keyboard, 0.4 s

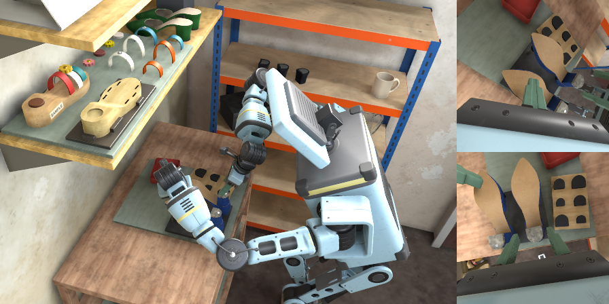R 58 1109 1077, -41 91 11, 25 0 97, 56. L -98 1109 1022, 15 89 44, 96 -24 16, 0. Base. Camera 1283, 4 66 75, 100 -6 0

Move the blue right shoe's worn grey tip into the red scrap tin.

R> a2 f2 L> w1
